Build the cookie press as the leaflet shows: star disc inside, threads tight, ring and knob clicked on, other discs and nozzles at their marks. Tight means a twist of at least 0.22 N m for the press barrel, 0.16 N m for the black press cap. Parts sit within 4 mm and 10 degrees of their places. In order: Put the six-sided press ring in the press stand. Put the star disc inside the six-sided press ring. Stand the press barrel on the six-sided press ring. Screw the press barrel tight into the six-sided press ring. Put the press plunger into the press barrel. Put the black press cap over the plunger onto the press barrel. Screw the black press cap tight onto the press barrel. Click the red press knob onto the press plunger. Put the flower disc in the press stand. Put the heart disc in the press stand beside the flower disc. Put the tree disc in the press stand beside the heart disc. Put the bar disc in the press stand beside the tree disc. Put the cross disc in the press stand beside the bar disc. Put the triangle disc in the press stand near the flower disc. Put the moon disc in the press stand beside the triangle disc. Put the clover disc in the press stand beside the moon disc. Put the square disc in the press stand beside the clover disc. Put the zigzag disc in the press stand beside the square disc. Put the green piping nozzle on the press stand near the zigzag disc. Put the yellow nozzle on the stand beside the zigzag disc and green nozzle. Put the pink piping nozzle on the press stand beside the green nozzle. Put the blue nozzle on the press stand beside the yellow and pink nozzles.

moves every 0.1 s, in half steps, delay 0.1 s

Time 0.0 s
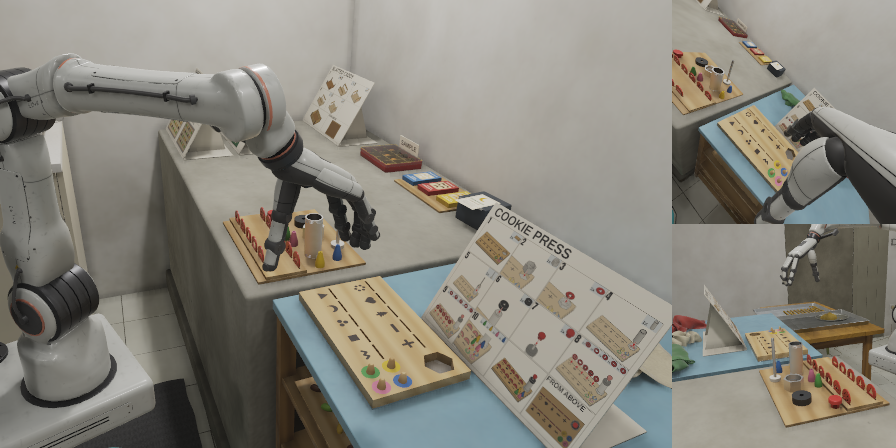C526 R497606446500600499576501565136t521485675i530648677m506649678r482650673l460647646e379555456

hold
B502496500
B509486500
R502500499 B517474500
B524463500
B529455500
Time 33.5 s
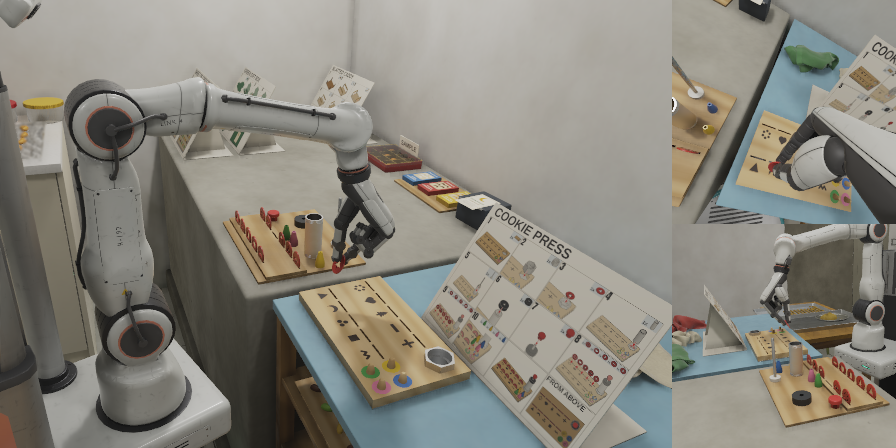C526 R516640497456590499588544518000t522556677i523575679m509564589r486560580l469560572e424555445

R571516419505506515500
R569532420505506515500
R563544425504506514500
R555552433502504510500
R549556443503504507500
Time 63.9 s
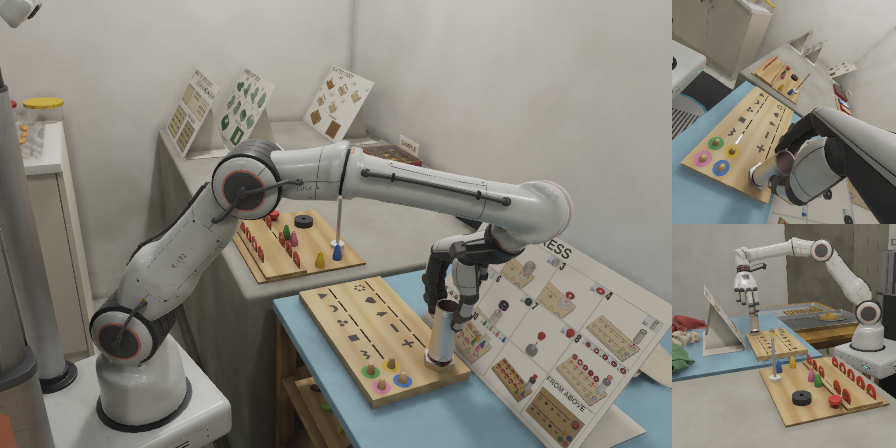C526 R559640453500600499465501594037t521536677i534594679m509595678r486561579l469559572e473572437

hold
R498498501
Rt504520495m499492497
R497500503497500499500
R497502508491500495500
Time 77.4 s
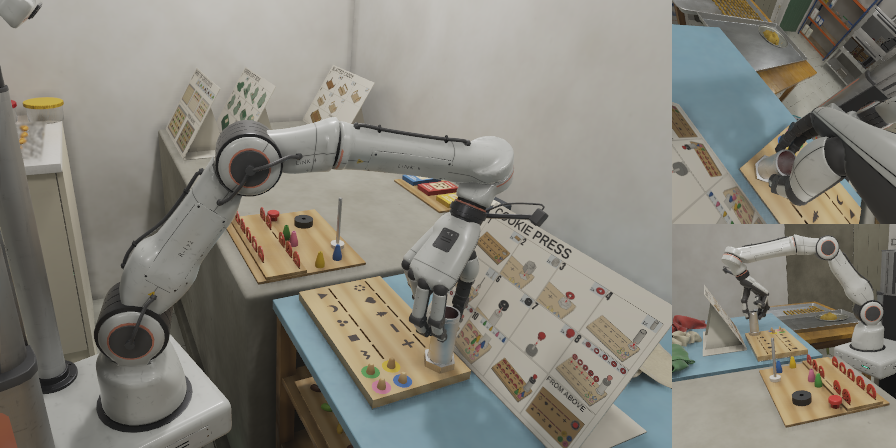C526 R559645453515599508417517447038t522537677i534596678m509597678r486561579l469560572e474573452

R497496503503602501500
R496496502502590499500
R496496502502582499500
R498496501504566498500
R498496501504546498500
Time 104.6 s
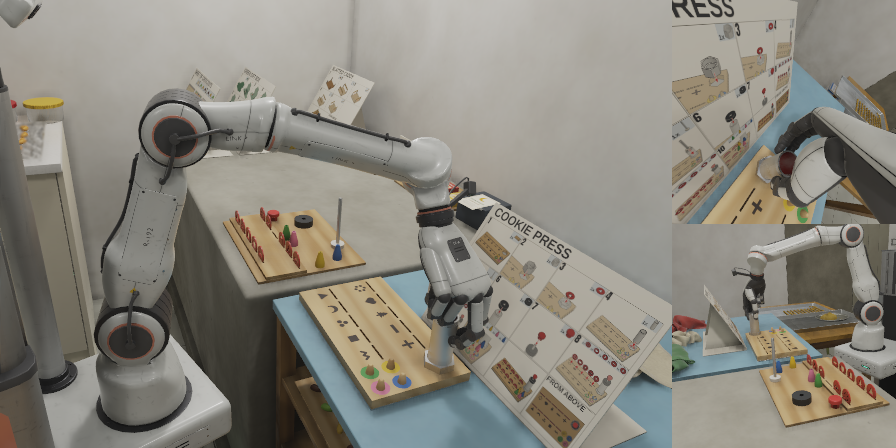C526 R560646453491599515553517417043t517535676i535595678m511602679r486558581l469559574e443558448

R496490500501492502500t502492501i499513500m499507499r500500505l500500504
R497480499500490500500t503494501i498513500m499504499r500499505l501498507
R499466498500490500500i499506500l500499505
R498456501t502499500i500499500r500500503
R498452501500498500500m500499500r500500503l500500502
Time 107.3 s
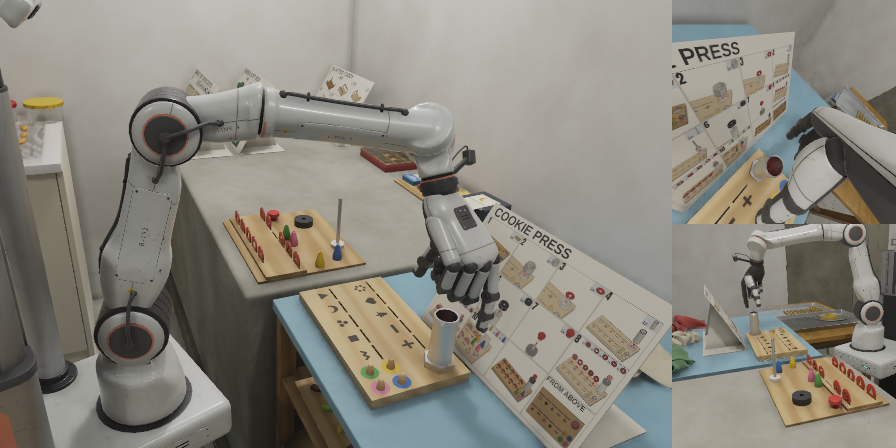C526 R559629454489598514560518422082t521495677i521635678m509562606r486557594l469555585e440557447

R486462533500492500500t500511500i500486501
R480462548499488498500t500511500i500487501
R474468560497484499500t500513500i500487500
R470480569499482498500t500511500i500490500
R470492573501480497500t500510500i500490500
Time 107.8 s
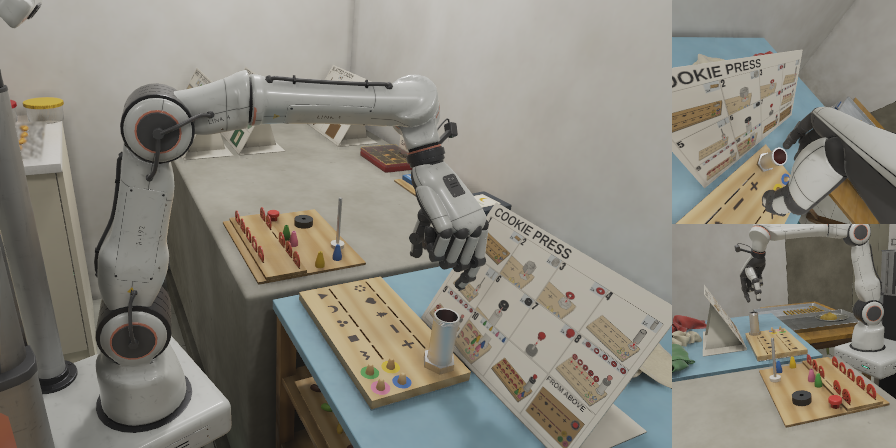C526 R554620468489599511569515430052t521515677i521614678m509562606r486557594l469555585e435556448

R470498570501478497500t500510500i500488500
R470498570499478498500t500510500i500487500
R470500570499478498500t500510500i500487500
R470498573501478497500t500510500i500487500
R470498573503478497500t500511500i500492500
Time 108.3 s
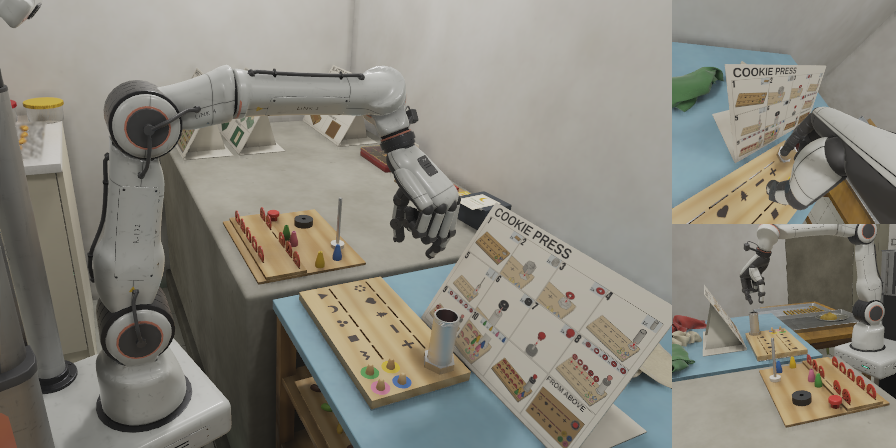C526 R546620488490599507583512445027t521530677i521595679m509562606r486557594l469555585e430555448

R471500572501480497500t500511500i500493500
R470500573501480497500t500512500
R470498573501478497500t500501499i501495499
R470498570501478497500t500505499i501492498m500500497r500500498l501501498
R470498570501478497500i500500499m499500500r500500501l501500500
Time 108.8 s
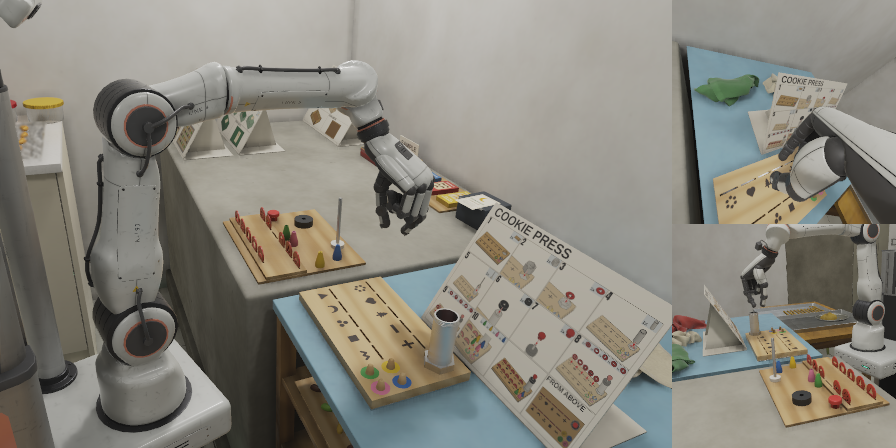C526 R538620508492600504593509463011t521541676i522585678m509562605r486557593l470555584e428555449

R470500569502478499500i500498499m499500500r500500499
R470498570502478499500t501506499i501496499m500500497r500501497l500500498
R470498570503478497500t501510497i502490497r500500496l501500496
R470500570503478497500i501492498m500500495r500500496l501501496
R470500570501480497500t499496501i498508502m500500503r500500503l500500503
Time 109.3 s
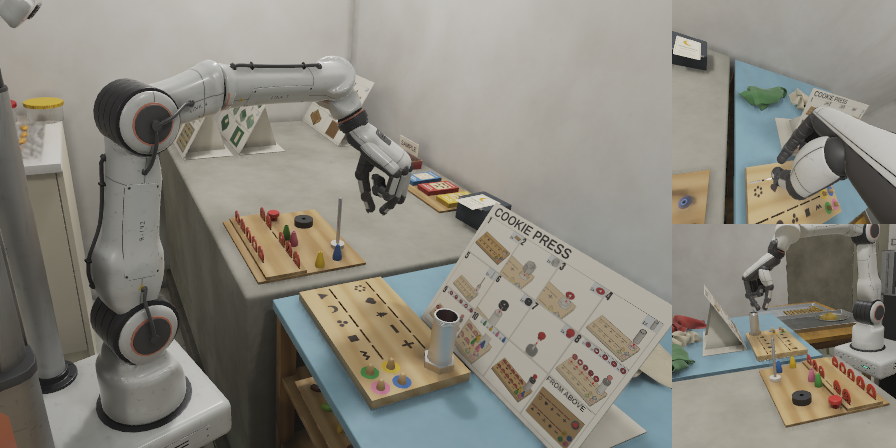C526 R530620527494600502598506483000t523553674i524576675m509562601r486557589l470556581e428556452

R471498572501480497500t499493503m500500503r500500503l500500503
R470498570501478497500
R470498569501478497500m500500502r500500502l500500501
R470498570501478497500
R470498570501478497500
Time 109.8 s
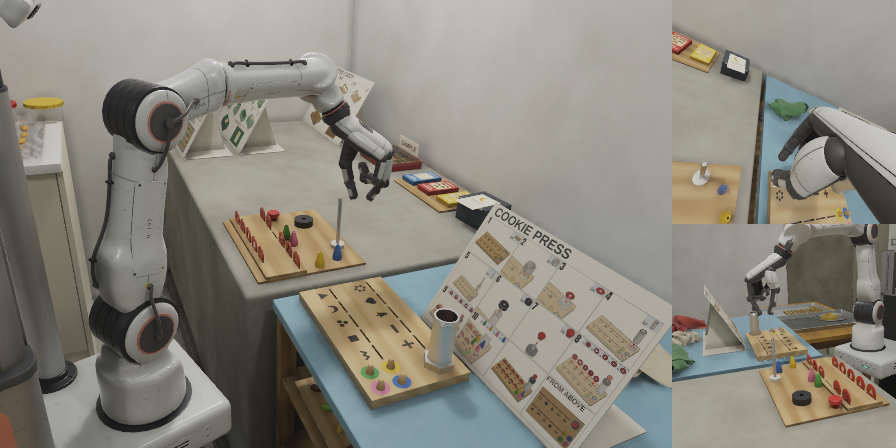C526 R522620548497600499600503503007t521546677i522586678m509562605r486557594l470555584e430556457

R470500570501478497500
R472504570504480498500
R472514565504482498500
R474524560501482497500
R478532549502486499500
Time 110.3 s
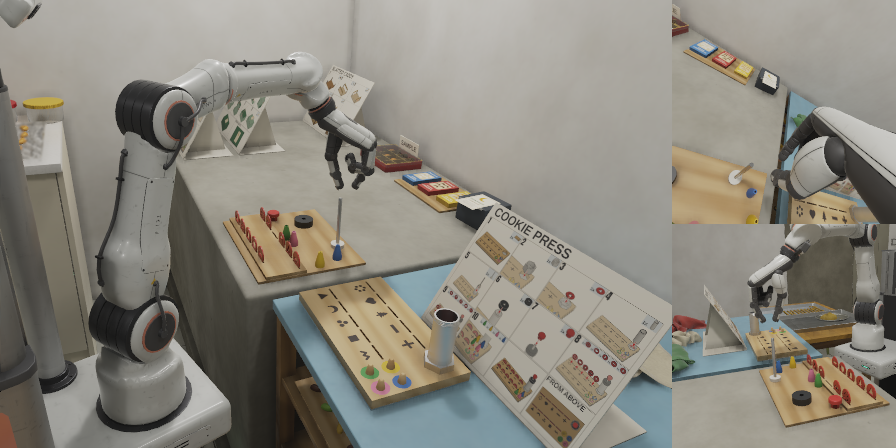C526 R514623566499600498598501522007t521546677i522586678m509562606r486557594l470556584e432558464

R484532538504490498500
R492528521
R497522508503498501500
hold
R500502496
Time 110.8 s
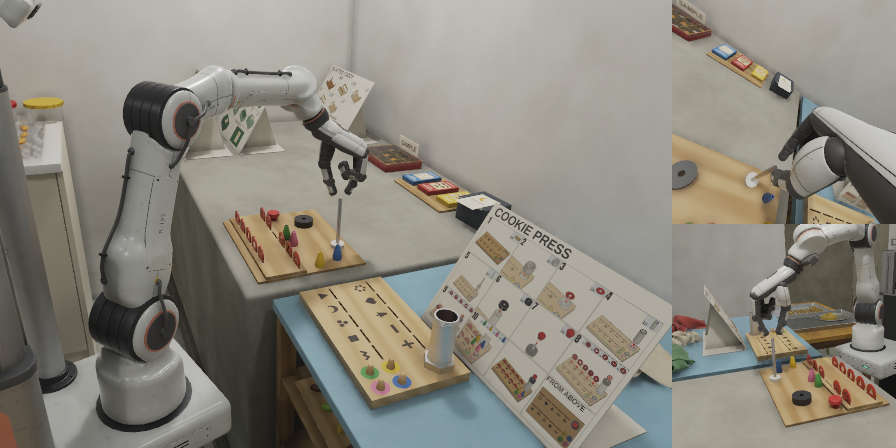C526 R511631573499600499596501527007t521546677i522586678m509562606r486557594l470556584e433559467

R500498496502500499500
hold
hold
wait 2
R500496496
hold
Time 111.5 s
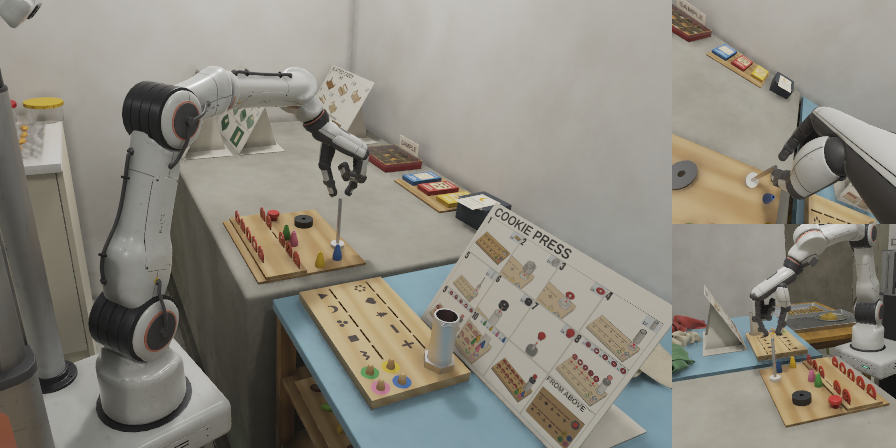C526 R512631573500600499596501527007t521546677i522586678m509562606r486557594l470556584e433559467

hold
hold
R501518497
R499538498
R499542498
R499532498
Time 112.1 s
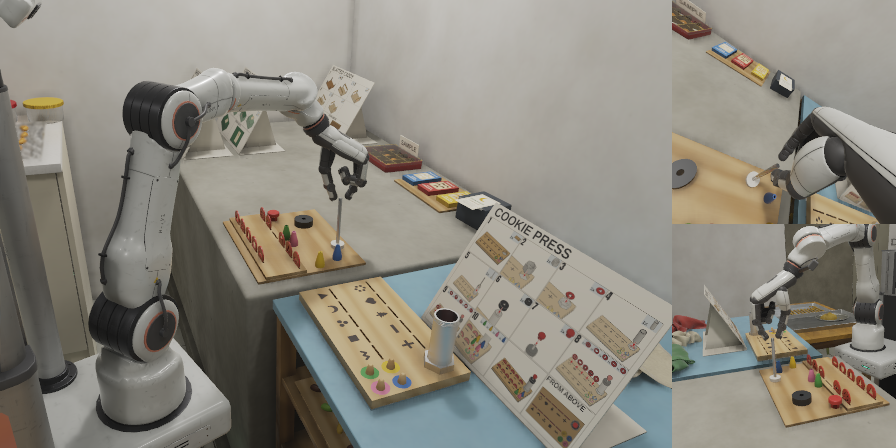C526 R512636572499600499596501527007t521546677i522586678m509562606r486557594l470556584e433559468

R499518498
R499508498
hold
hold
hold
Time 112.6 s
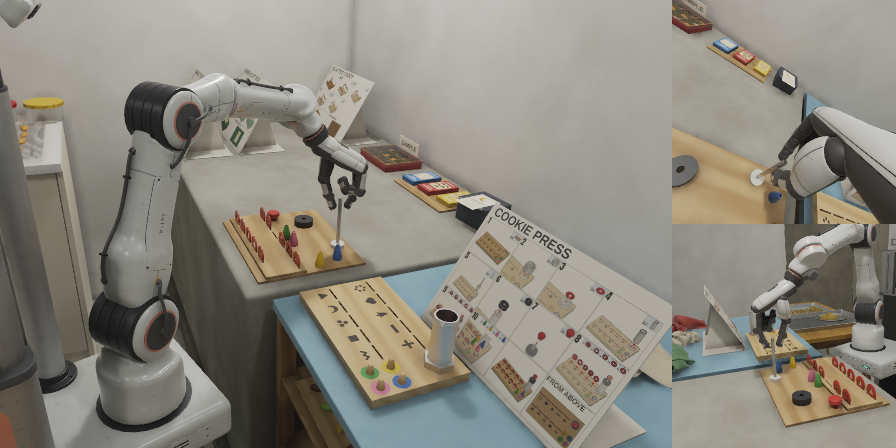C526 R512640573500600499596501527007t521546677i522586678m509562606r486557594l470555584e434559468

Rt500504500i500499500
Rt500506500i501496500
Rt500506500
R501498497t500505500i500496500
Rt500505500i500496501
Rt500505500
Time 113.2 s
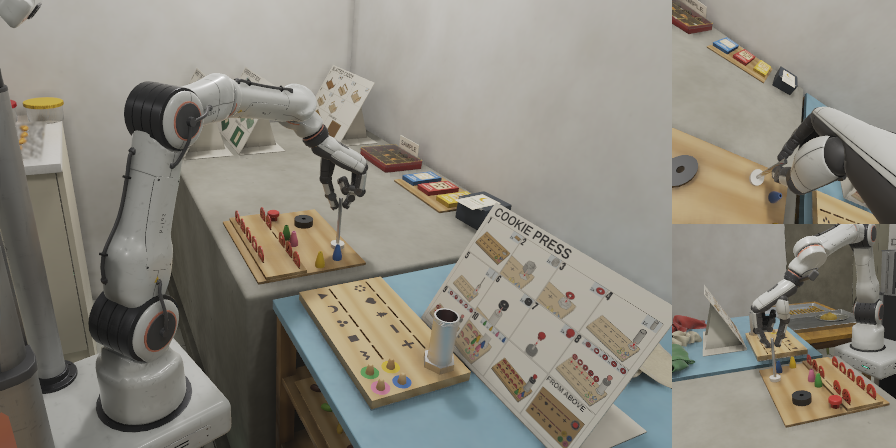C526 R512640573500600499596501527000t522553677i523582678m509562606r486557594l470556584e434559468

Rt500502499i500498499m500500499r500500499
Rt500507497i501493496m500500496r500500497l501500498
Rt501511496i502489495m500499495r500500496l501501496
Ri502489496m500500495r500500496
Rt501511496m500500495r500500496l501501496
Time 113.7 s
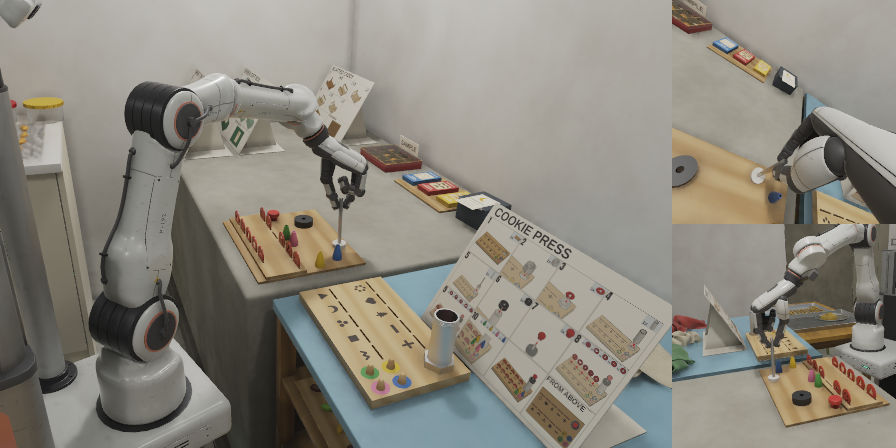C526 R512640573500600499596501527000t521555676i523581678m509562602r486557591l470556582e434559468

Rm500500496r500500496l501501497
Rm500500496r500500496l501501497
Rm500500496r499501496l500501497
hold
Rm500500496r500501496l500501497
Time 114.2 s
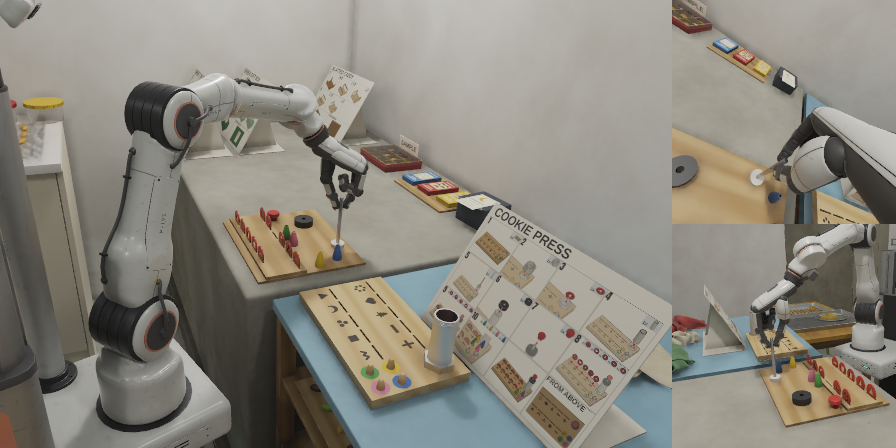C526 R512640573500600499596501527000t521555676i523581678m509562595r486558585l470558576e434559468

R499494498
R498482496m500500496r500501497l500501497
R498472496
R501464497t502510497m500501497r499502498
R501466497
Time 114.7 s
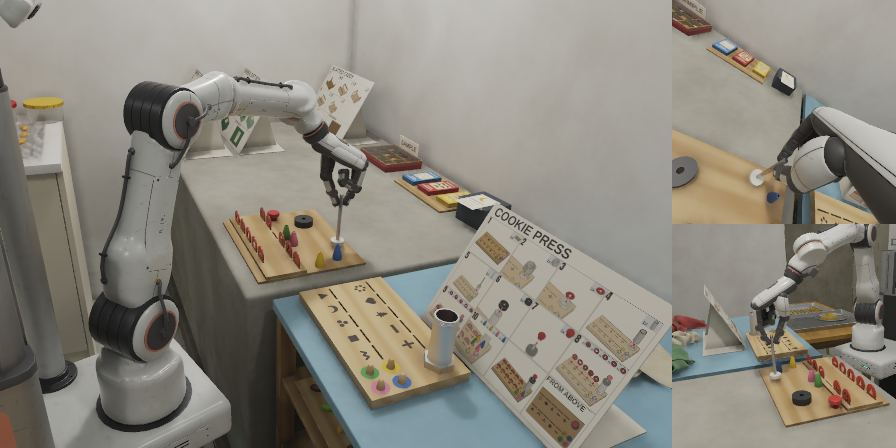C526 R512636572500600500596500527000t521555676i523581678m509563590r486559581l469559573e433559467

R499476498
hold
hold
hold
R500498496
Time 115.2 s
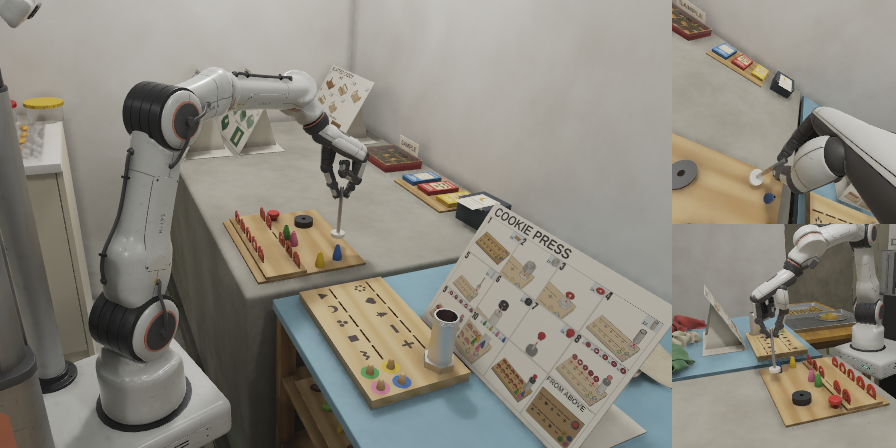C526 R512632573500600499596501527000t521555676i523581678m509564589r486560580l469559572e433559467

hold
R500494496
R504480489500502500500
R509464476500504500500
R518448452500508500500
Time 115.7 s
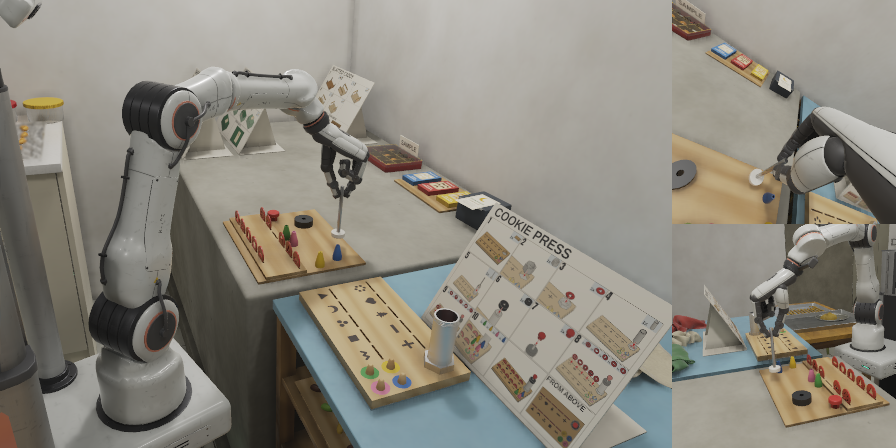C526 R512630571500600499597501526000t521555676i523581678m509564589r486560580l469559572e433559466

R526438431500510500500
R531432418499512503500
R532432415499514503500
R534438414498516501500
R537444406498516501500
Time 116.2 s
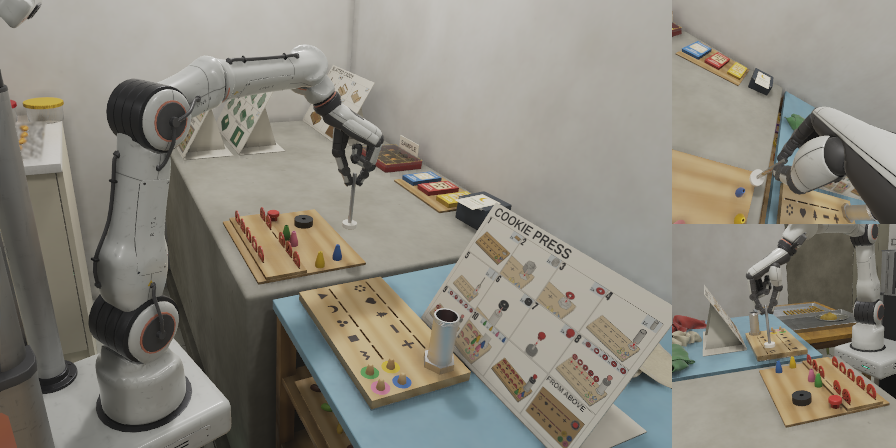C526 R520613552499600500599501515000t521555676i523581678m509564589r486560580l469559572e430556456

R539454403499518503500
R539464401497520503500
R540476399496522502500
R541486398498522501500
R542492395498522501500
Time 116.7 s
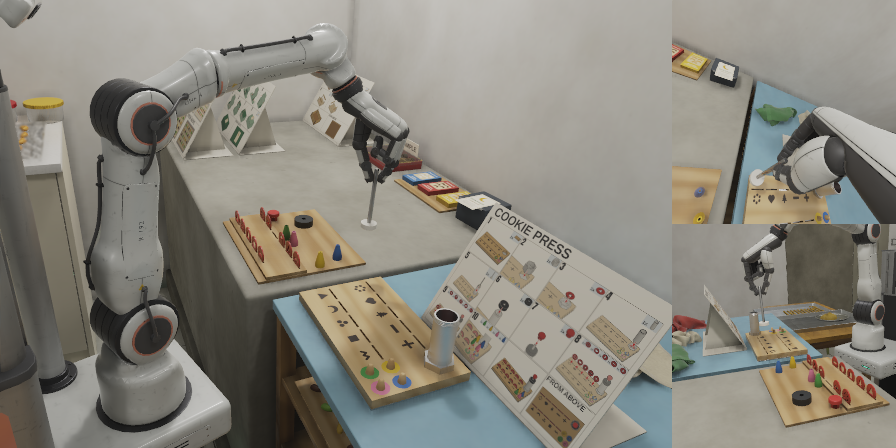C526 R531604526497600501600503497000t521555676i523581678m509564589r486560580l469559572e426555449

R542498395496522502500
R542500395496524502500
R541500396499524503500
R541500396499524503500
R541500398496524502500
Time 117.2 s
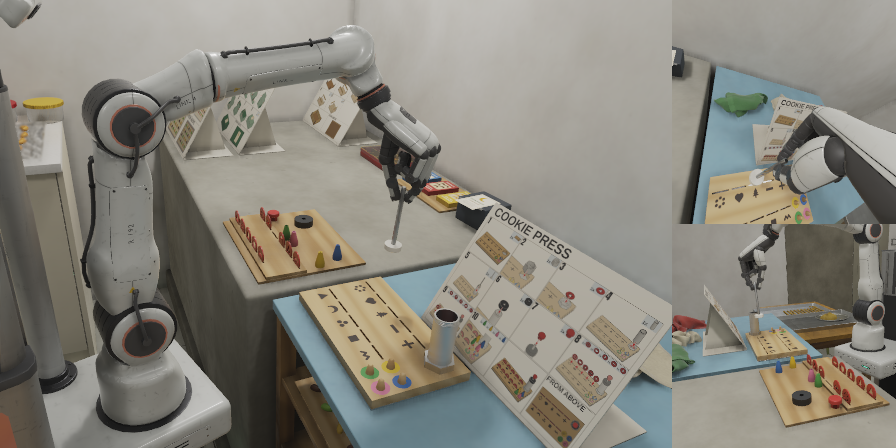C526 R542603497494600502597506476000t521555676i523581678m509564589r486560580l469559572e425555446

R542502395496524502500
R544502394498522501500
R542500395498522501500
R541498396496524502500
R540500400496524502500
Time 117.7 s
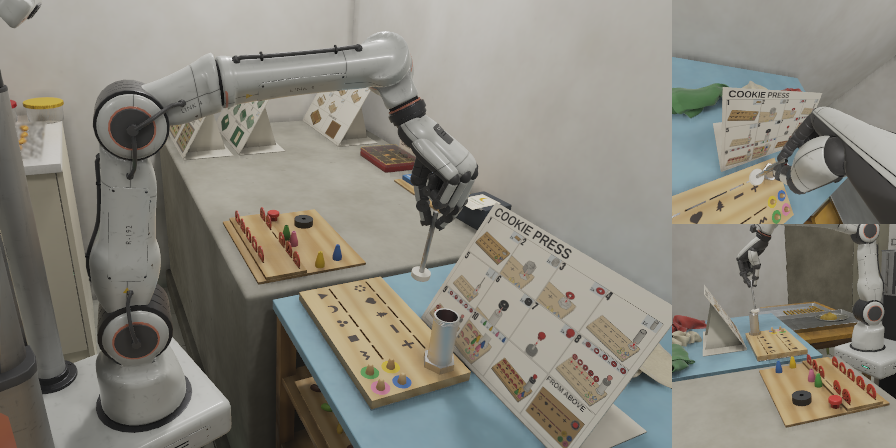C526 R554603469493600504589508456000t521555676i523581678m509564589r486560580l469559572e430555446

R537504408498520501500
R528512435498514501500
R514520463497508499500
R504516485497504499500
hold
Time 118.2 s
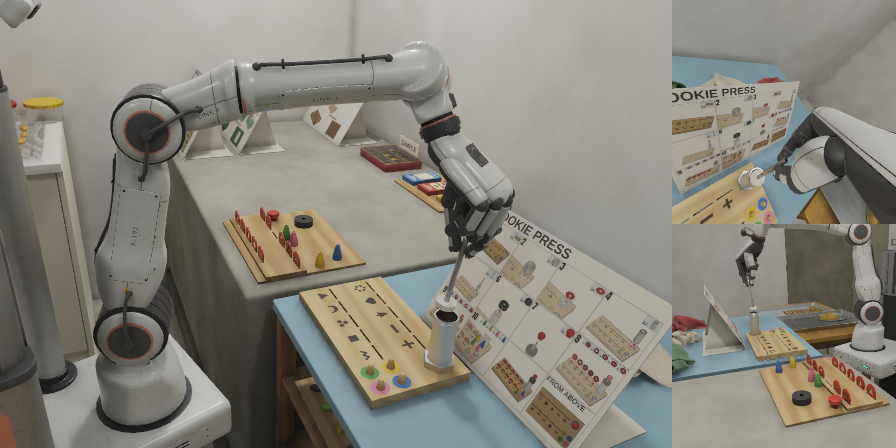C526 R561606451492600505582510444000t521555676i523581678m509564589r486560580l469559572e435556446

hold
hold
R500500500
hold
hold
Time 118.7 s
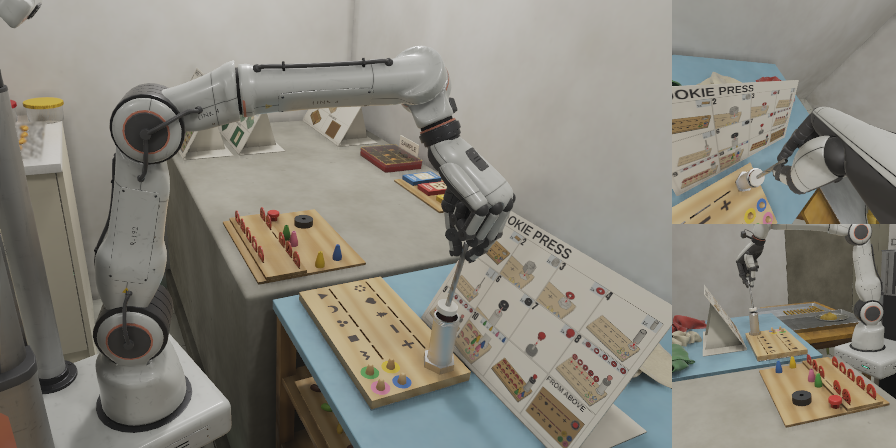C526 R561606451492600504582509444000t521555676i523581678m509564589r486560580l469559572e435556446

hold
hold
hold
R498498501
R496498502
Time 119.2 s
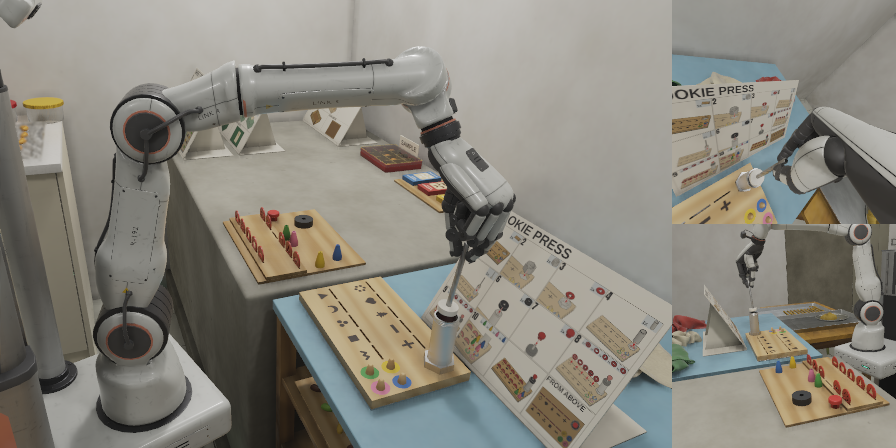C526 R561606451492600504582509444000t521555676i523581678m509564589r486560580l469559572e435556446

Rt503510497i502489496r500502499
hold
R500500500
hold
R497504497500502500500
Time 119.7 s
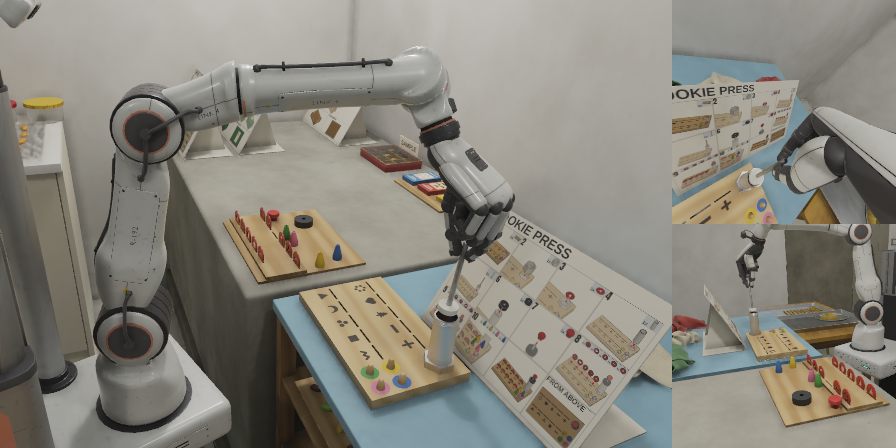C526 R561606452492600504582509444000t522555676i523581677m509564589r486561579l469559572e435556446

R496510495
R498510495500502500500
R499506498
R501502497
R503500497
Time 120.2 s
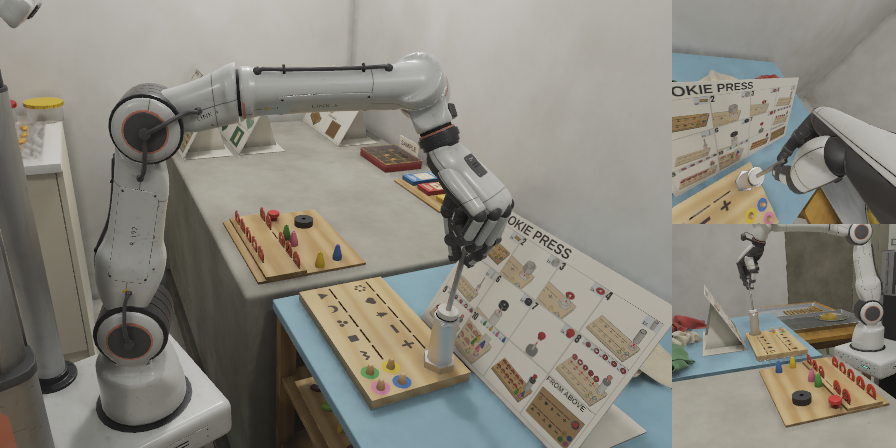C526 R561609451492600504581509443000t522555676i523581677m509564589r486561579l469559572e435556446

R499500498498500496500
R492500506495500494500
R486498508494500492500
R486500508494500492500
R489504505494500492500
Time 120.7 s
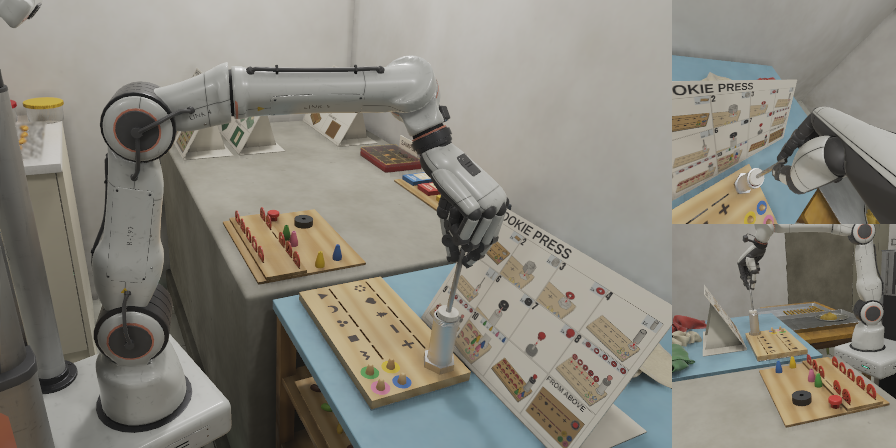C526 R560609452498600500582502443000t522555676i523581677m509564589r486561579l469559572e430555445

R492508506
R495504502499500498500
hold
hold
hold
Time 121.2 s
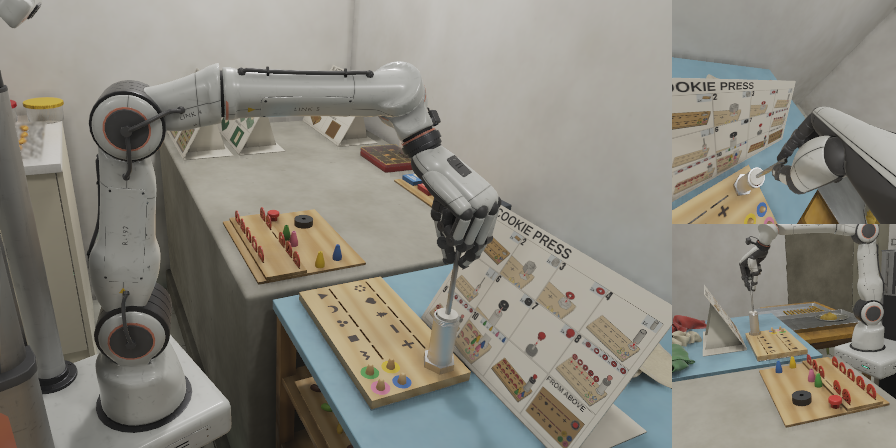C526 R559610453500600499582499442000t522555676i523581677m509564589r486561579l469559572e428555445

R500514500
R499532498
R497548499
R498558501
R498562501
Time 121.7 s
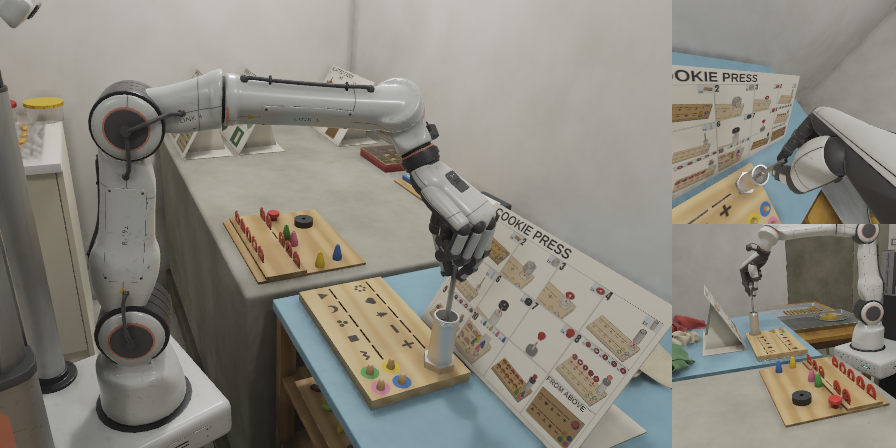C526 R559620453499600499582500443000t522555676i523581677m509564589r486561579l469559572e428555445

R500562500
R499556498
R497546499
R498534501
R498522501
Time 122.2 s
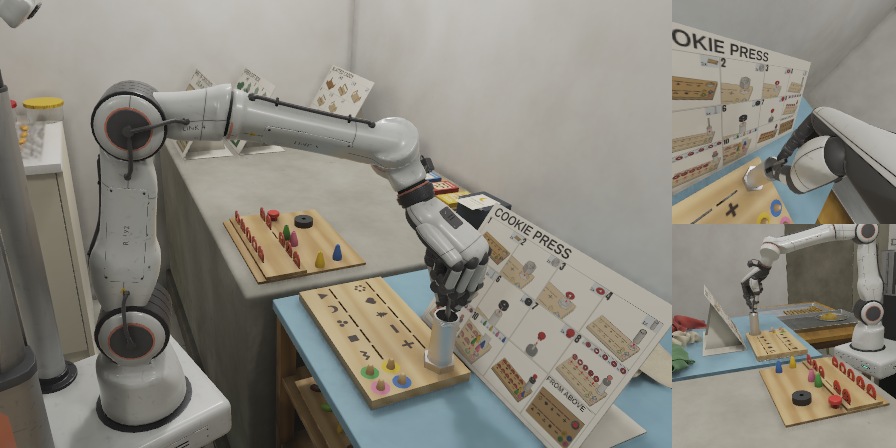C526 R559634453500600499582500443000t522555676i523581677m509564589r486561579l469559572e429555445

R499510498
hold
hold
R498498501
Rt501508498i500492497
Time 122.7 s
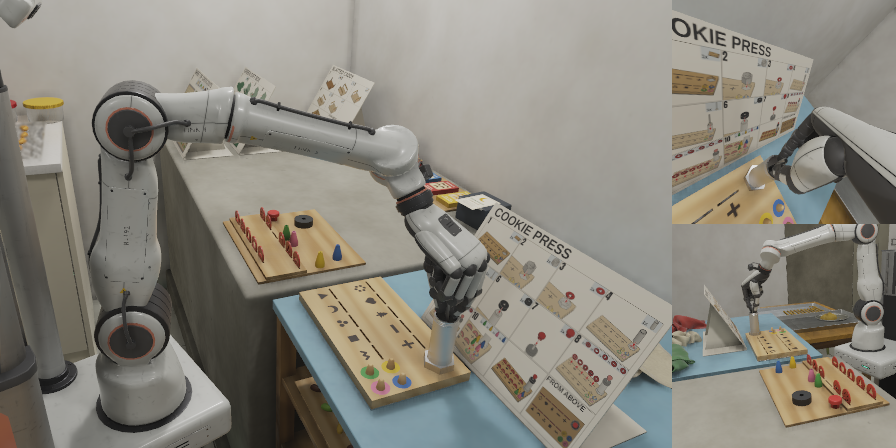C526 R559636453500600499582500443000t522555676i523581677m509564589r486561579l469559572e429555445

R500500500t500503499i500497499
Rt500499500i500501500
hold
R497500499t500498500i500502500
Rt500498500i500502500
Rt501496500i500503500
hold
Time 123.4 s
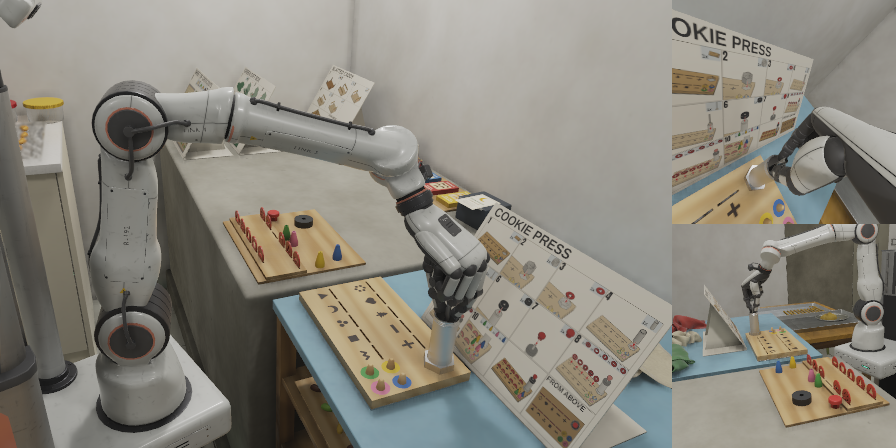C526 R559636453500600499582499443000t522553676i523584678m510564589r486561579l469559572e429555445

R500496500t501496500i500501500
R498488501t500496500i500499500
R498480501t499497500i499500500m500498504r500498503l501498503
R498472501i499501500m500499506r500498505l500499505
R499470498m499499511r500497510l501496505
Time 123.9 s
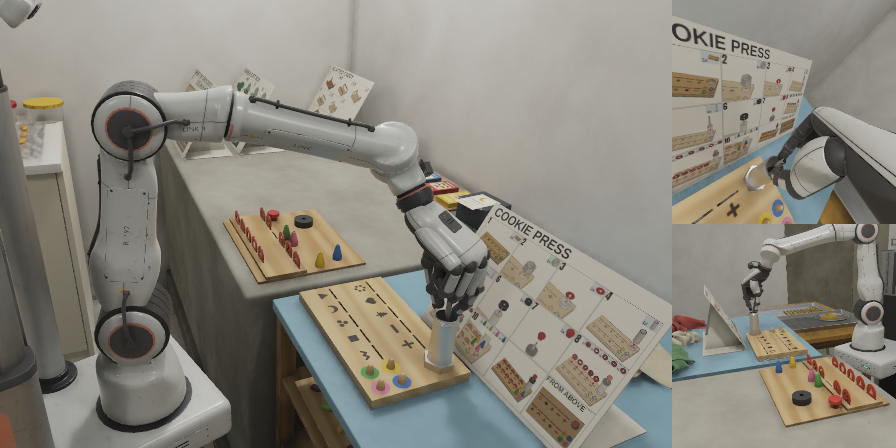C526 R559633453500600499582499443005t522547676i523585678m510562591r486560581l469558574e428555445

R499478498t499499501l501498507
Ri499501501m500500504r500500505l500500505
Rm500500503r500500503l500500505
R500498500m500499505r500500503
Rm500500503l501500502
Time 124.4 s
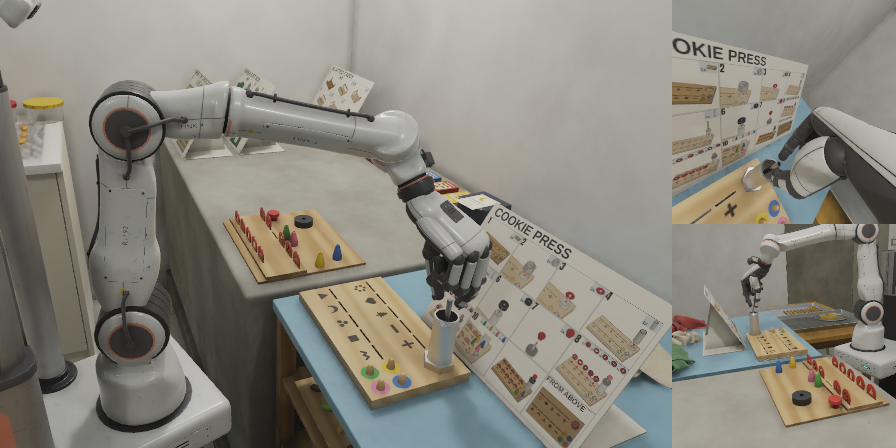C526 R559630453500600499582499443007t521546677i522588679m509561601r486558591l469556583e428555445

Rt500493501i500509501m499500506
Rt499475503i501526503m498505529
Rt500456502i504539503m497532561
Rt500451498i508539500m498577565r500499501
Rt501464495i507530496m501573540l500499500
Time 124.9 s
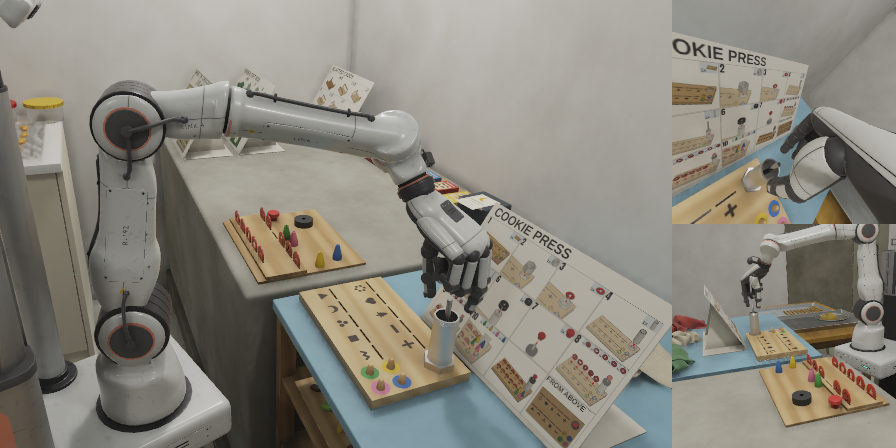C526 R559630453500600499582499443067t521512680i524622682m507578654r486558593l470556584e428555445

Rt500481495i508521495m503550511
Rt500492498m503521500
hold
hold
hold
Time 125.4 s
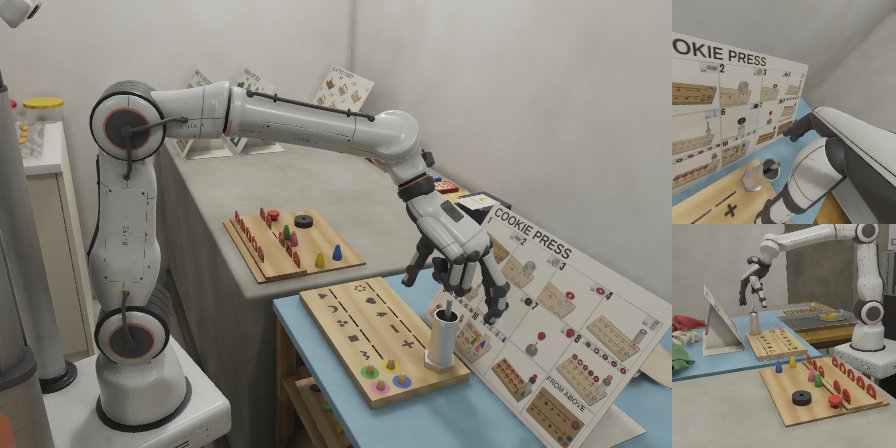C526 R559630453500600499582499443136t521484675i534647678m509649678r486557594l470555584e428555445

hold
R493484510500498500500t500506502i500499501m500499500
R488472523500494500500t500512502i500493501m500494500
R474478549500488500500t500516501i500488500m500489499
R463494574500482500500i500489500m500489500
R457500590500480500500t500509499i500490499m500488500
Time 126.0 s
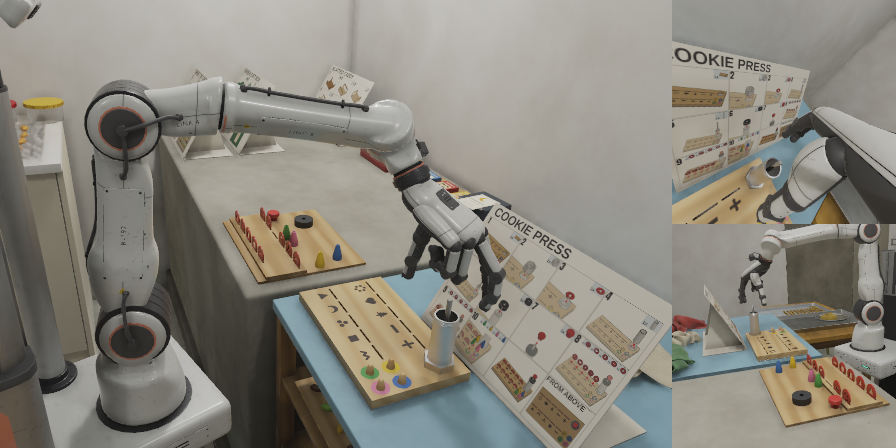C526 R555626461500600499585499448118t521499677i534636678m509640678r486557594l470555584e424555444

R455500595501478502500t500510500i500489500m500487500
R453500596503478501500t500514500i500488500m500488500
R453500596503478501500t500514500i500487500m500488500
R453500596503476501500t500511500i500488500m500488500
R453500596503476503500t500503500i500495500m500489500
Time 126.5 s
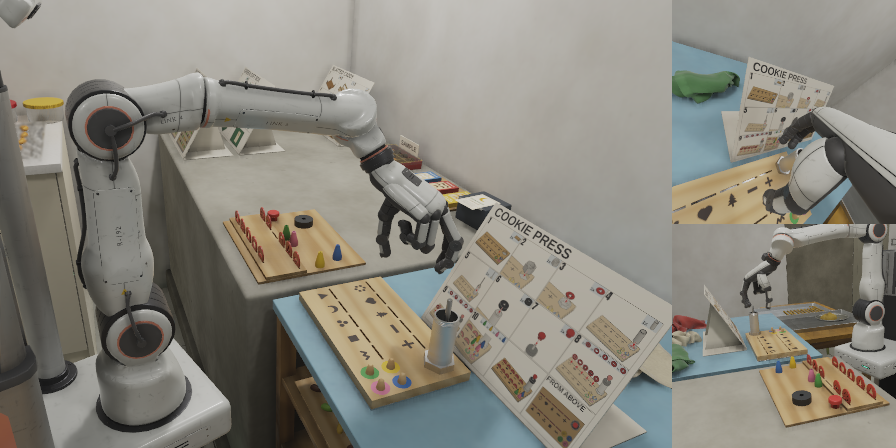C526 R543626487501600498594498467081t521517677i533618678m509621678r486557594l470555584e419555442

R454500593503478503500t500502500i500496500m500495500
R454500598503478503500t500499500i500499500m499500500
R454500598502478504500t500505500i500496500m500499500r500500498l501501499
R454500593501478502500t500499500i500499500m500499500r499500500l501500500
R453500596503476501500t500506500i500497500m500496500r500500499l500500499
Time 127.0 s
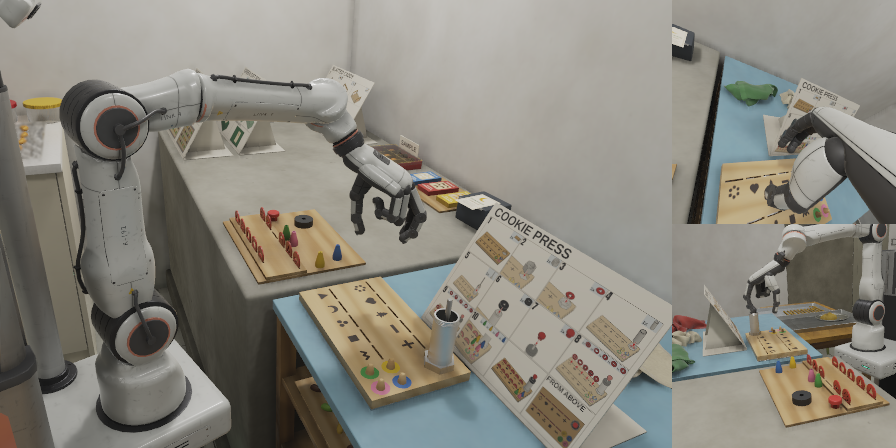C526 R530626513500600498599499487070t521521677i533611678m509613678r486557593l470556584e420555443

R453498596503476503500t500499500i500501500m500499500r500500501l500500501
R455500595503478503500l500500501
R456500597503478501500t500498500
R455500595503476501500
R453500596503476503500
